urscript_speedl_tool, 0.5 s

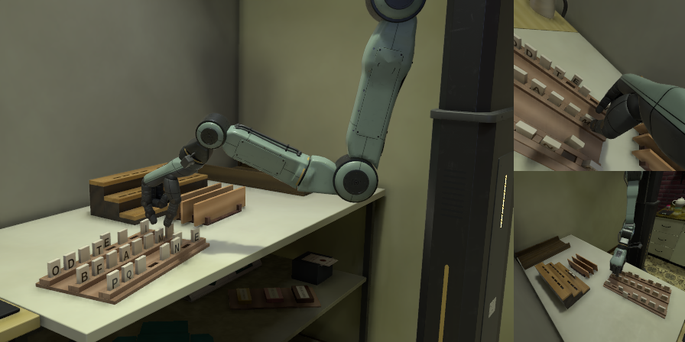R -230 400 1345, -5 100 2, -92 -5 39, 7, tips 19 37 149, 21 75 150, 8 52 90, -14 48 79. Base. Camera 477, 0 20 98, 100 -1 0

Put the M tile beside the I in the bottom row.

speedl(in_tool([0.012, -0.004, 0.044, 0.00, 0.02, -0.02]), a=5)
rq_move(255)
set_thumb([0.000, 0.014, 0.000])
set_index([0.002, -0.010, -0.001])
set_middle([0.000, 0.000, 0.000])
set_ring([0.000, 0.000, 0.000])
set_base([0.000, 0.000, 0.000])
